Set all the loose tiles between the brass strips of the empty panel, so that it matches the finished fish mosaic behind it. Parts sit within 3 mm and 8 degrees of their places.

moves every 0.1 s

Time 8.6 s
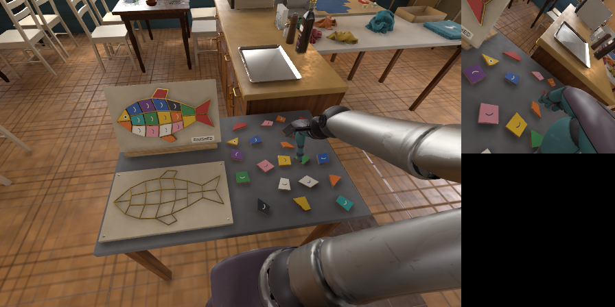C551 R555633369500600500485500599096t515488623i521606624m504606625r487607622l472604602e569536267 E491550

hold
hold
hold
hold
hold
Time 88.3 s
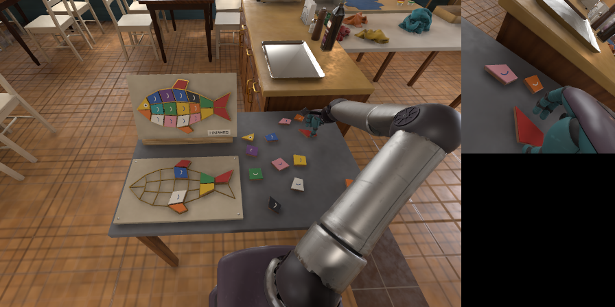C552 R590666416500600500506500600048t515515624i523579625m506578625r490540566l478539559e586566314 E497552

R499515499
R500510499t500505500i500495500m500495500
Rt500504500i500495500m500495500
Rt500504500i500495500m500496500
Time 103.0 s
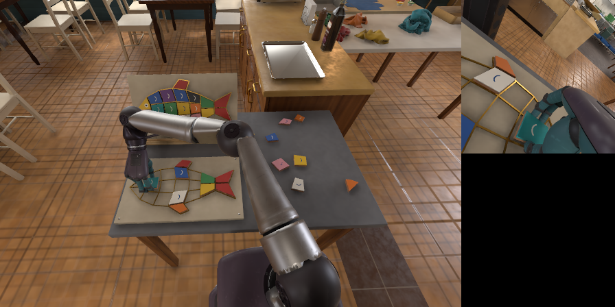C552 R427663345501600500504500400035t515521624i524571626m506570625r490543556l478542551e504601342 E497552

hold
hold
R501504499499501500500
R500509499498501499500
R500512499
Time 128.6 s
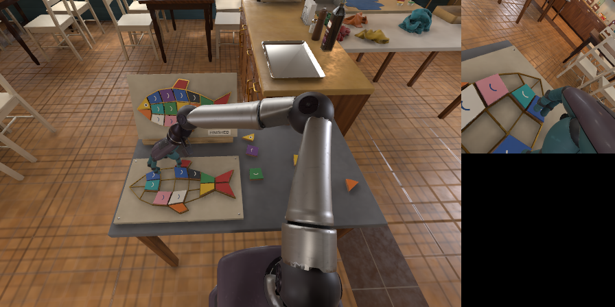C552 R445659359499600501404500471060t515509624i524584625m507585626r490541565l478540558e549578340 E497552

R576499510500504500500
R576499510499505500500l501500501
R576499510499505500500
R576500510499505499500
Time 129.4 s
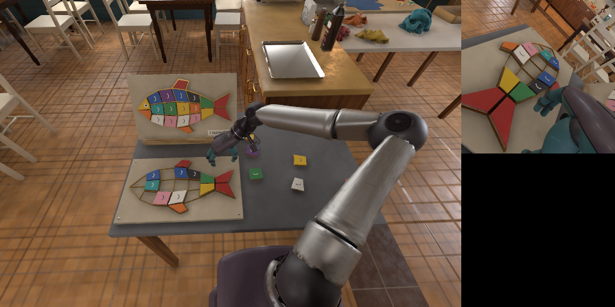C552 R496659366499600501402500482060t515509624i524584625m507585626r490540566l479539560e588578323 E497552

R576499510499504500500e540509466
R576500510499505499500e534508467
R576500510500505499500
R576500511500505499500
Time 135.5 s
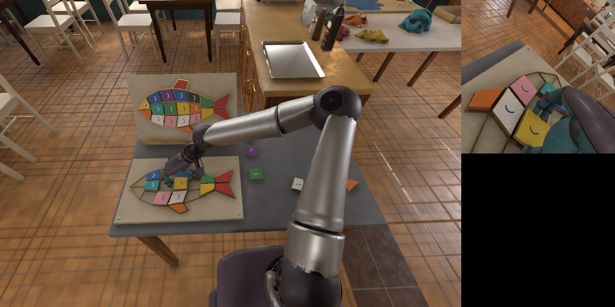C552 R453666346500600499401499484045t515515624i524577625m506575625r490542556l478542551e555571335 E497552

R501507500t500504500i500498500m500498500r500501500
R501504500t500499500i500501500m500501500r500499500
Rt500497500i500503500m500503500r500499500
R501498499t500495500i500505500m500505500
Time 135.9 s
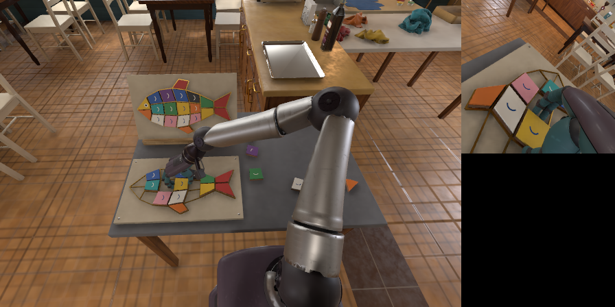C552 R453667346500600499401499484049t515513625i524578626m506577626r490542556l478542551e555572336 E497552

R501492499t500495500i500505500m500507500r500499504l500499504
R502486499t500506500i500495500m500497500r500498510l501497509
R511480499500502500500i500496499m500495499r500499508l501498507
R523477499500505500500t500504500i500496500m500496500r500500505l501499504
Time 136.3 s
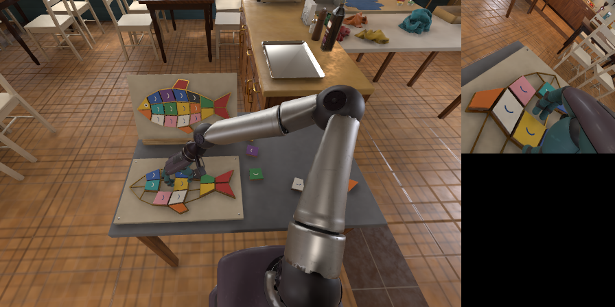C552 R454664346499600499401499484047t515515625i524577625m506577625r490540564l479539558e556570335 E497552

R541481500500508500500t500502500i500499500m500499500
R555489500500510500500t501506499i499496500m500497500r499500500
R567496501500512500500t500502500i500499500m500499500r500500501
R573499501500513500500t501507499i500496500m500496499r500500499l500501499
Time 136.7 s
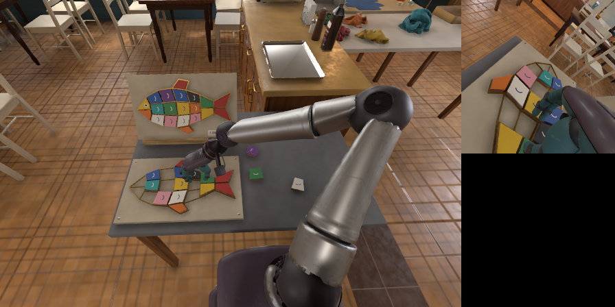C552 R473659347499600499400499497040t515520624i524575625m506575625r490540566l479539559e570564325 E497552

R576499501500514500500t500499500i501500500m500501500r500500501l500500501
R577500500499514500500m500501500l500500501
R577500501500514500500i500501500r500500501e552501447
R577500501500514499500e548503444
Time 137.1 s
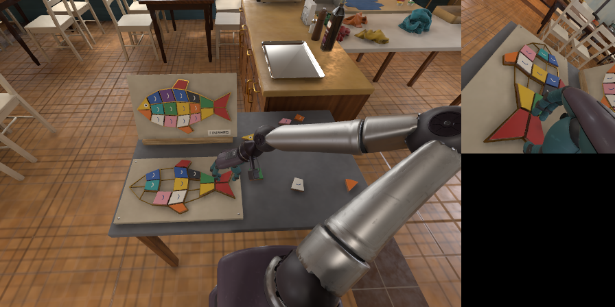C552 R499659348499600500401499514041t515519624i524575625m506575625r490540566l479539560e589562308 E497552

R576500501500514499500
R576500500500514499500
R576500500500514500500
R577499501500514500500
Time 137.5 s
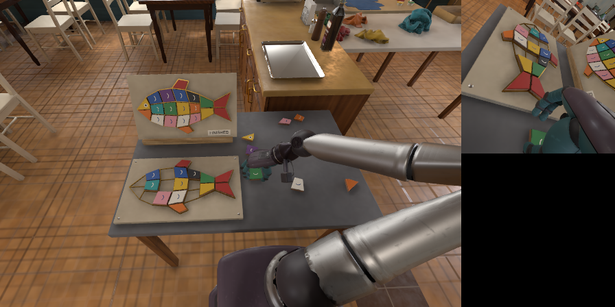C552 R525659348499600500405499531041t515519624i524575625m506575625r490540566l479539560e603564288 E497552

R577499501500515499500
R576499501500515499500
R576500501500514499500
R576500501499514499500
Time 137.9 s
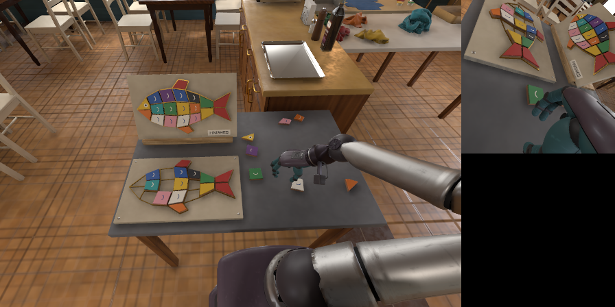C552 R549659349499600500411499545041t515519624i524575625m506575625r490540566l479539560e609567269 E497552

R576500501499514499500
R576500501500514499500
R576500501500514500500
R576499501500514500500e506514476
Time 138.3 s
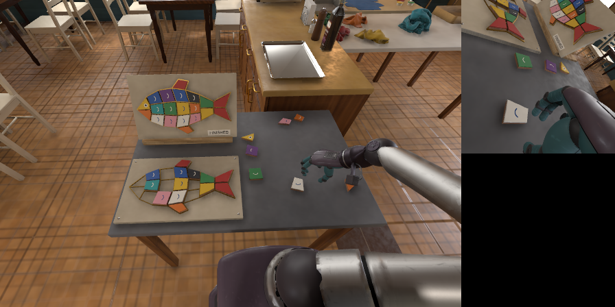C552 R578659350499600500421499561041t515519624i524575625m506575625r490540566l479539560e612571257 E497552

R576499501500515499500e505512481
R575501501500515499500e506514486
R570507501500514499500
R563513501500512499500
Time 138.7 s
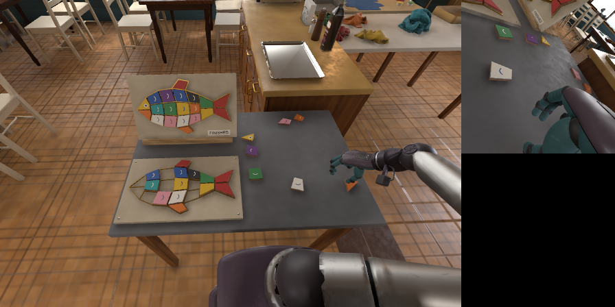C552 R603660351499600500432499573041t515519624i524575625m506575625r490540566l479539560e614576251 E497552

R549518501500509499500
R534518501500506499500
R518513500
hold
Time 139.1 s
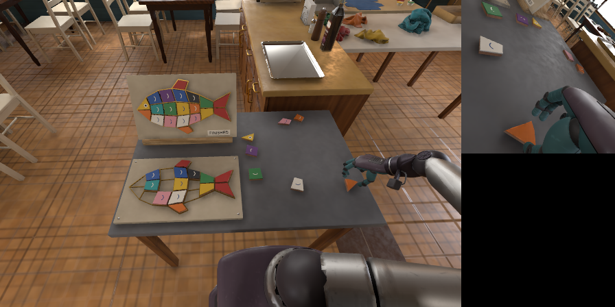C552 R615666351500600500437500578041t515519624i524575625m506575625r490540566l479539560e616582252 E497552

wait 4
R499499500
hold
hold
R498502500500501500500
R497506499
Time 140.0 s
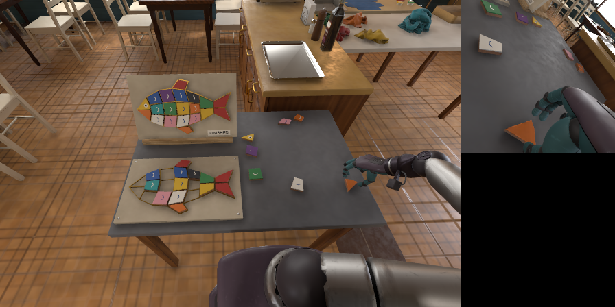C552 R615666351500600500438500578041t515519624i524575625m506575625r490540566l479539560e616582252 E497552

R497511499
R497513499t500505500i500495500m500495500
R498511500
R499508499t500505500i500495500m500495500
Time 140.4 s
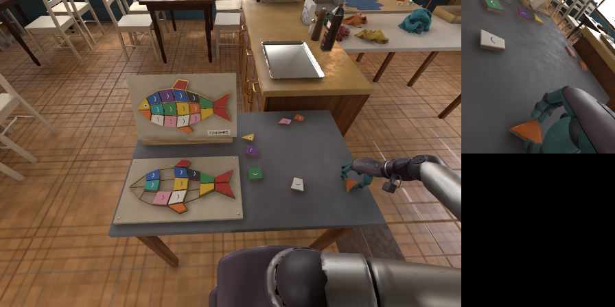C552 R614670351500600500438500579032t515523624i524570625m506571625r490540566l479539560e617583252 E497552

Rt500504500i500495500m500495500
Rt500498500i500495500m500495500
Rt499500500i500499500m500499500
R499500500t500506499i499499499m500499499r500500499l500500499
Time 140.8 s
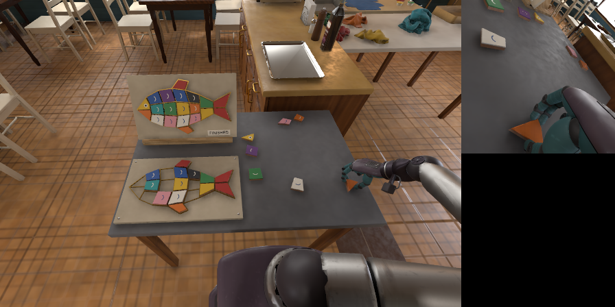C552 R615671351500600500438500579030t515523624i524567625m506568625r490540566l479539560e617584252 E497552

Rt501513498i499498499m500498499r500500497l500500497
R499499500t501514497i499496499m500496499l501500497
R499493500t501512497i499495499m500495498r500500497l501501497
R497486500t501512497i499493499m500493498r500500497l501501497
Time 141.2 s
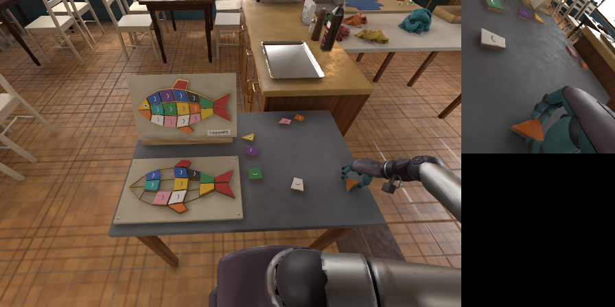C552 R615670351500600500438500579027t515526624i524568625m506569625r490540563l479540556e617584252 E497552

R488479500500502500500r500500497
R475476501500505500500r500500497l500500498
R457474502501509501500
R442474503502512501500i499493498r500501497l500500498e478461495
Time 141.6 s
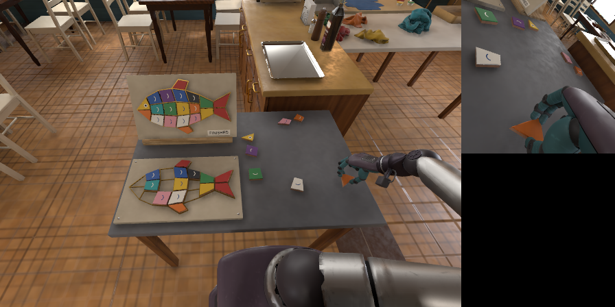C552 R605662351500600501444499583027t515526624i524567626m506568625r490540559l479540554e613576251 E497552

R429482503502514501500e473456500
R422491502502516501500
R418498502503516501500r499501498l500501499
R417499502503517501500
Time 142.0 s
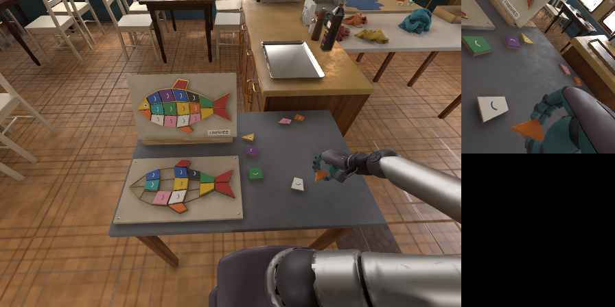C552 R583659352499600503458497591027t515526624i524567625m507568625r490541557l479540552e603560254 E497552

R416500501503516501500
R418500500503516501500r500502499l500501499
R426500499503515500500
R436499499502513500500
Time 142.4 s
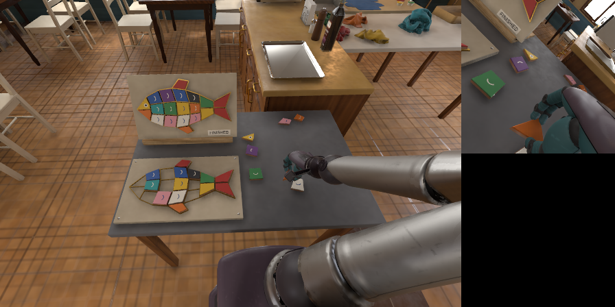C552 R552659353499600506477494597027t515526624i524567625m507568625r490543556l478542551e581540271 E497552

R446499499502512500500e431474534
R451499499502510500500e440482526
R453499498502510500500e447488521
R454498498502509500500e451491517
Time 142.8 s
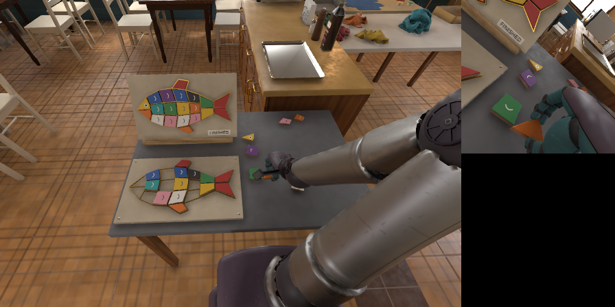C552 R535659353500600509490492599027t515526624i524567625m507568625r490543556l478542551e559533281 E497552

R453499498502509500500e457495514
R452499498502509500500e463498514
R450500497502510500500e469501516
R448499496501511500500e473503519
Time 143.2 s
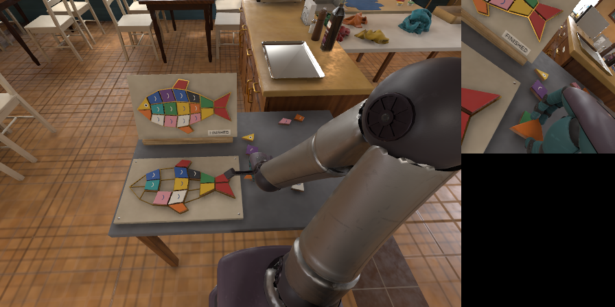C552 R519659352501599511501489599027t515526624i524567625m507568625r490543556l478542551e545532286 E497552

R443500496501512499500e474506525
R437500495501513499500
R429500494502514499500
R424500492502515500500
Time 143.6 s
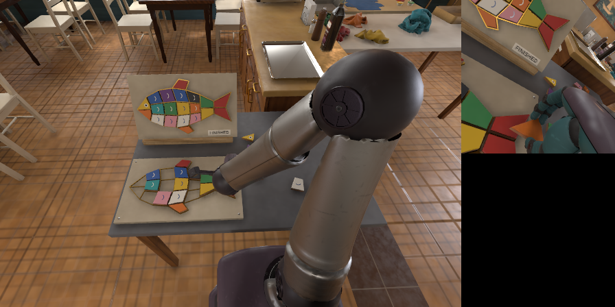C552 R497658351504599513517487598027t515526624i524567625m507568625r490543556l478542551e536534296 E497552

R420500491502516499500
R419501490502517499500
R418500490502517499500
R419500489502517499500
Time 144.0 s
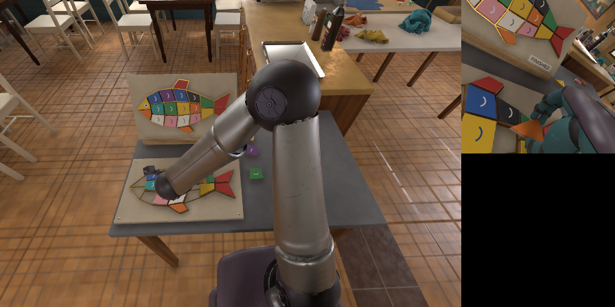C552 R469659348508599514536484592027t515526624i524567625m507568625r490543556l478542551e519544309 E497552

R419499489502516499500
R419500488502516499500
R419500488503517499500
R419500488503517498500
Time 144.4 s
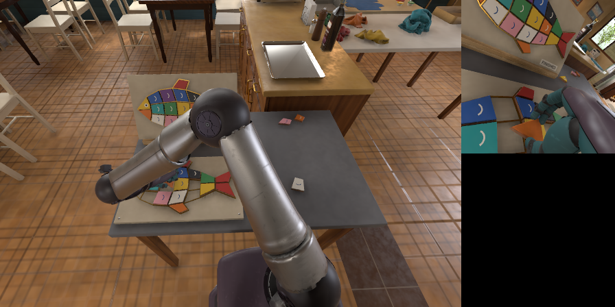C552 R441659344513598514553481583027t515526624i524567625m507568625r490543556l478542551e496558314 E497552

R424499488502516498500
R432499489502514499500
R447502491502511500500
R463507493502508500500
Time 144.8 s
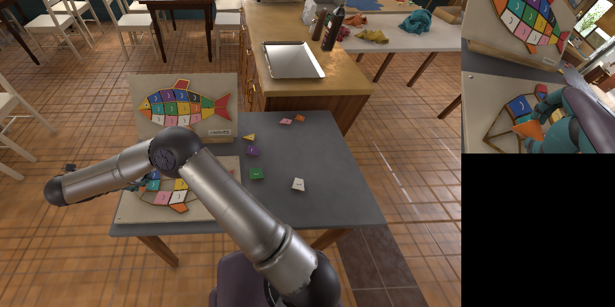C552 R421659341517598514564479574027t515526624i524567625m507568625r490543556l478542551e476575310 E497552

R478510496
R489507498
R496503499
R500500499500500501500
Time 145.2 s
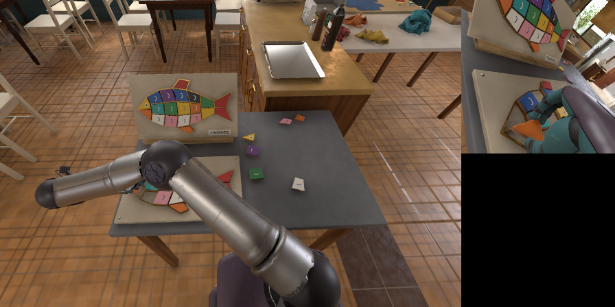C552 R415662340518597514567478571027t515526624i524567625m507568625r490543556l478542551e470582307 E497552

hold
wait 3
R503498499
hold
hold
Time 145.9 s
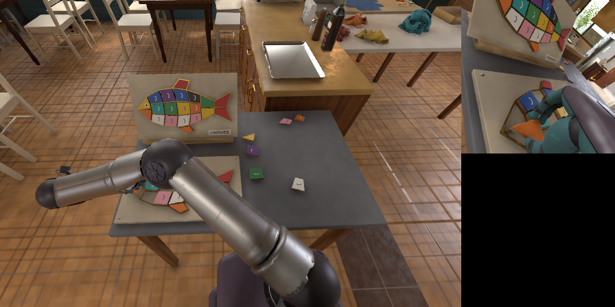C552 R415662340517598514567478571027t515526624i524567625m507568625r490543556l478542551e471582308 E497552

hold
hold
R501504500501500500500
R501509500
R501512499501500501500
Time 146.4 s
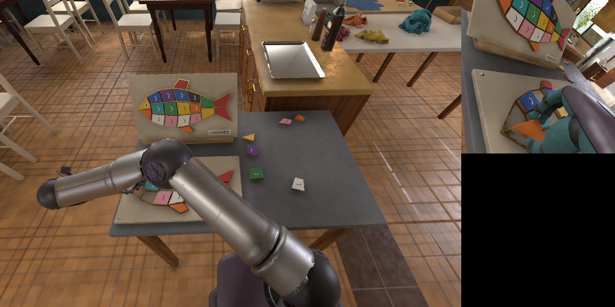C552 R415663340517597514567478571027t515526624i524567625m507568625r490543556l478542551e470582308 E497552

R501511499t501509498i499496499m499495498
R502507499t500503500i500498500m500498500
R502504499t500499500i500501500m500501500
Rt500497500i500503500m501503500
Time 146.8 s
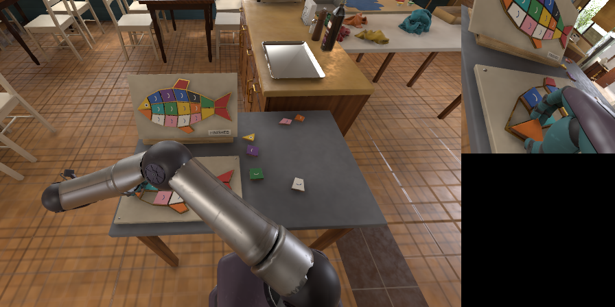C552 R415666340517598515567478571028t515525625i524567626m506568625r490543556l478542551e470584308 E497552

R501499499t500496500i500505500m500505500
R501493499
R502486500t500496500i500505500m500506500r500499501l500500501
R511480503t500494500i500506500m500506500r500498504l500498504
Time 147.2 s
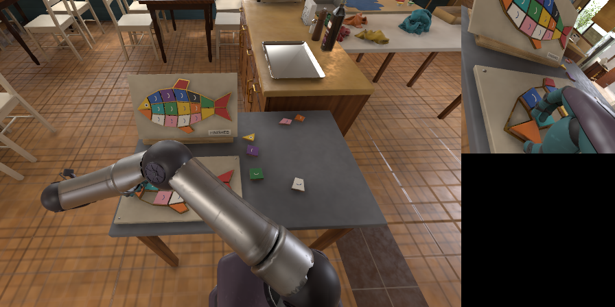C552 R416665340517598515567478571038t515520625i524573626m506574625r490543556l478542551e471583308 E497552

R523478507500499500500r500499503l500499503
R541484512499499501500r500498506l501498505
R556491517499498501500r500499504l501500503
R568497522498498502500r500500504l500500503
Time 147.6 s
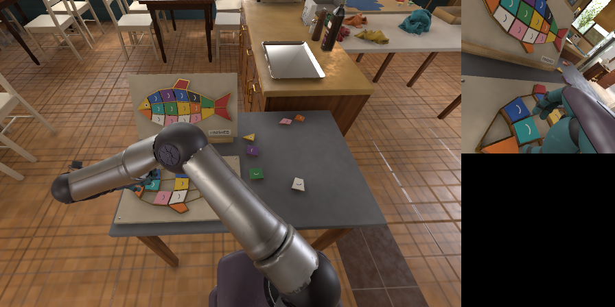C552 R427659344515598514566479572048t515515624i524578626m506578625r490541562l478540556e480573313 E497552

R574498526r500500502l500500502
R577498528498498502500r500500502
R577499529r500500502l501500501
R577499530498498502500r500500502l501500501
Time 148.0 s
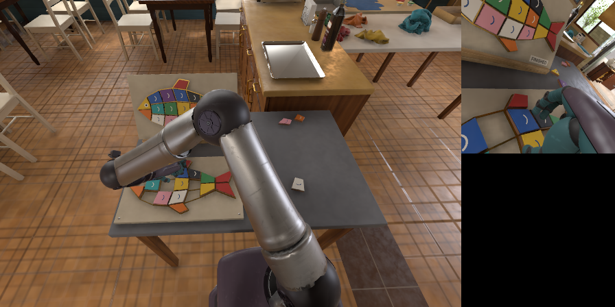C552 R452659353513598513565482574048t515515624i524578626m506578625r490541565l478540558e499560318 E497552

R576499531498498501500
R576498533498498502500l500499501
R575499534498498501500
R574499536498498502500
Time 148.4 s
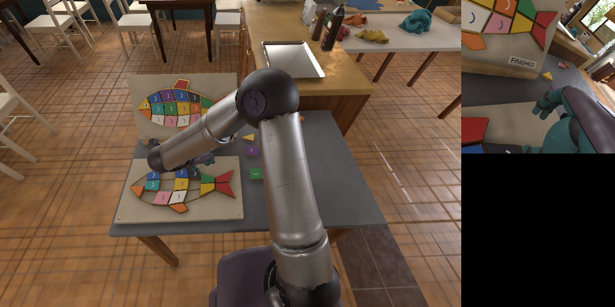C552 R474659363511599511564485576048t515515624i524578626m506578625r490541566l479539559e518551318 E497552

R574499537498498502500
R573498539498498502500
R573498539498498501500
R571499541499498501500
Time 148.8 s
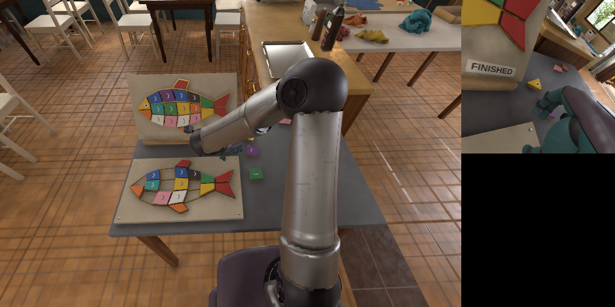C552 R502659378508599508562489578048t515515624i524578626m506578625r490541566l479539560e533547316 E497552

R571499542499498502500
R570499544499498502500
R570498545498498502500
R568499546498498502500
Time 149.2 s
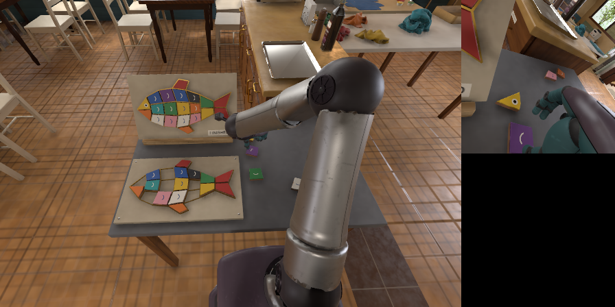C552 R525659393506600506560492580048t515515624i524578626m506578625r490541566l479539560e544547316 E497552

R568499547499498502500
R566499548499498502500
R566499549499498502500
R565499550499498502500
